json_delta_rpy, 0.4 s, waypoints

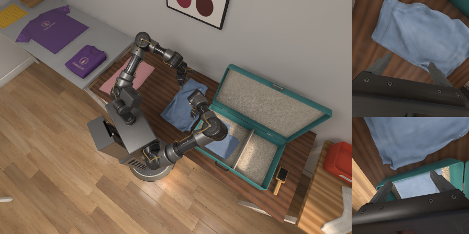R 471 -102 178, 0 0 -100, 95 32 0, 100. L 540 179 178, 10 -10 -99, -74 -67 0, 100. Base. Camera 112 -450 1261, 19 35 -92, 85 -53 -3

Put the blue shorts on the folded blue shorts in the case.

{"right": {"position": {"x": 27.5, "y": 62.7, "z": -40.8}, "rotation": {"roll": 2.8, "pitch": 0.9, "yaw": 2.2}, "grip": 0.82}, "left": {"position": {"x": -43.4, "y": -15.4, "z": -41.2}, "rotation": {"roll": 0.8, "pitch": 0.9, "yaw": -8.9}, "grip": 0.82}}
